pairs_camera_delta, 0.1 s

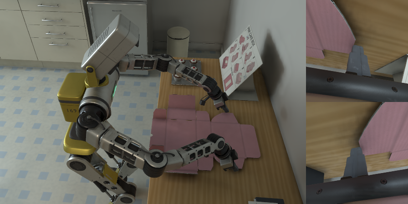R 374 302 1303, 55 65 53, 9 -67 74, 0. L 404 44 1577, 55 63 55, 6 -69 72, 0. Base. Camera 1140, -1 -73 -68

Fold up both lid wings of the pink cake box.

R: position x=+1 y=-20 z=-5 rotation rx=+0.6 ry=-0.2 rz=-0.4 | L: position x=-1 y=-6 z=-19 rotation rx=-0.6 ry=+0.4 rz=+0.3 | base forward=+0 left=+0 turn_left=+0.0
